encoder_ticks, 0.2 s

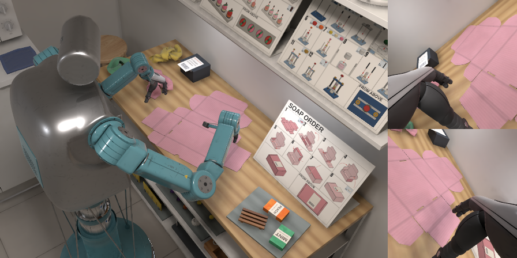R joints 47 33 -41 90 48 -78 6, 531 -208 920, -17 -9 -98, 86 47 -19, 96, tips 15 -11 123, 21 105 124, 4 106 125. L joints 22 11 -14 114 4 -105 27, 457 214 922, -19 -4 -98, -96 -21 19, 96, tips 15 11 123, 21 -105 124, 4 -106 125. Torso joints 362. Base. Camera -255 -1020 2170, 42 56 -72, 81 -58 2
2585,2427,1580,3075,2593,1158,2116,96,15,-11,123,21,105,124,4,106,125,2300,2176,1892,3347,2088,856,2356,96,15,11,123,21,-105,124,4,-106,125,362,0,0,2048

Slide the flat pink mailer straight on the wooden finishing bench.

2644,2357,1566,2892,2590,1217,2032,96,15,-11,123,21,105,124,4,104,125,2289,2188,1883,3317,2098,900,2370,96,15,11,123,21,-105,124,4,-104,125,362,0,0,2048
